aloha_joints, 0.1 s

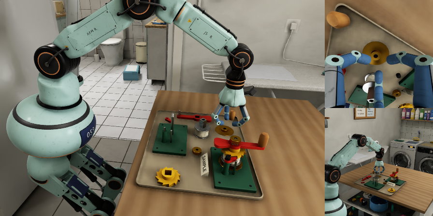R joints 2 42 70 0 58 88, 596 -19 41, 0 0 -100, -1 -100 0, 35, tips 0 -26 133, 22 12 133, -22 13 133. Torso joints 221. Base. Camera 437 -734 479, -10 87 -48, 99 13 2
[0.031, 0.737, 1.223, 0.008, 1.005, 1.540, 0.25, 0.000, -0.026, 0.133, 0.022, 0.012, 0.133, -0.022, 0.013, 0.133, 0.221, 0.000, 0.000, 0.000]

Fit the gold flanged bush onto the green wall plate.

[0.028, 0.739, 1.232, 0.008, 0.994, 1.544, 0.25, 0.000, -0.025, 0.132, 0.022, 0.013, 0.132, -0.022, 0.013, 0.132, 0.221, 0.000, 0.000, 0.000]
